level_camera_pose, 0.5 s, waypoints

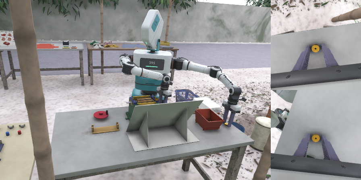R 260 728 1441, 0 100 0, 60 0 -80, 40. L 710 729 1236, 0 100 0, 29 0 -96, 41. Base. Camera 748, 2 37 93, 100 -5 0
R565682610500600500560500420040 L677682559500600500529500404041 B500500500

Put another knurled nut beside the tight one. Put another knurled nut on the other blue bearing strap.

R565682610500600500560500420000 L677683559500600500529500404001
